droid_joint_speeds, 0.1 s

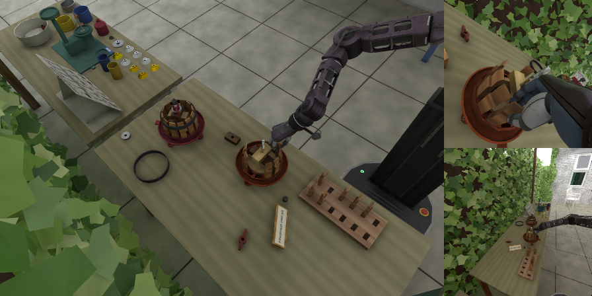R joints 39 63 -60 84 31 -53 69, 510 -430 150, 0 -5 -100, 84 -54 2, 14, tips 12 25 105, 21 52 106, 5 52 105, -8 36 47, -18 35 43. Torso joints 807. Base. Camera 1051 -107 1082, -35 -43 -83, -70 71 -7

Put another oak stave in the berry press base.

[0.13, 0.28, 0.10, 0.48, 0.25, -0.26, -0.17, 0.77, 0.005, 0.011, -0.001, 0.000, 0.000, 0.000, 0.000, 0.000, 0.000, 0.000, -0.011, 0.021, 0.000, -0.002, 0.014, 0.000, 0.000, 0.000, 0.00]
